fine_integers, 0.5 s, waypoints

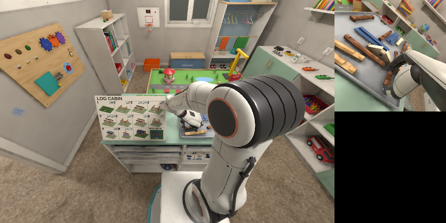R 470 -2 30, 0 0 -100, 8 -100 0, 52, tips 21 30 176, 34 103 178, 9 104 177, -14 57 88, -30 57 80. Base. Head 0 48. Camera 20 157 692, 67 0 -74, 0 -100 0
47003,-198,2969,-31364,-1274,-59,5166,2149,3044,17601,3376,10329,17761,904,10352,17745,-1388,5686,8821,-2987,5712,7963,0,0,0,8,8366

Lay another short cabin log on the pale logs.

47386,-188,5809,-31364,-1273,-60,3698,2209,3880,17458,3318,9916,17692,901,9944,17661,-1371,5858,8114,-2995,5911,7414,-12,-3,1,-13,8361
